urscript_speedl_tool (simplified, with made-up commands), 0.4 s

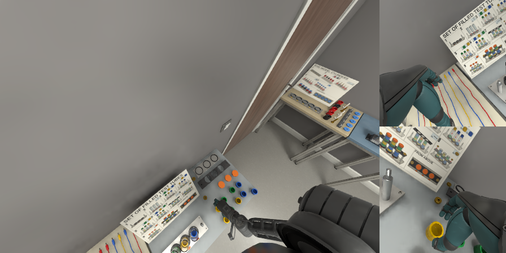R 198 1003 16, 0 100 0, -60 0 80, 49, tips 15 15 124, 23 79 126, 7 79 125, -10 40 66. L -247 814 -354, 0 100 0, 59 0 -81, 96, tips 15 12 123, 21 -106 124, 4 -106 125, -13 -107 122. Base. Camera 1057, 0 83 56, 100 0 0

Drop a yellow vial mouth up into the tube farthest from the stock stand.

right: speedl(in_tool([0.001, 0.002, 0.029, 0.00, 0.00, 0.00]), a=5)
right: rq_move(124)
right: set_thumb([0.000, 0.000, 0.000])
right: set_index([0.000, 0.000, 0.000])
right: set_middle([0.000, 0.000, 0.000])
right: set_ring([0.000, 0.000, 0.000])
left: speedl(in_tool([0.000, 0.000, 0.000, 0.00, 0.00, 0.00]), a=5)
left: rq_move(0)
left: set_thumb([0.000, 0.000, 0.000])
left: set_index([0.000, 0.000, 0.000])
left: set_middle([0.000, 0.000, 0.000])
left: set_ring([0.000, 0.000, 0.000])
set_base([0.000, 0.000, 0.000])
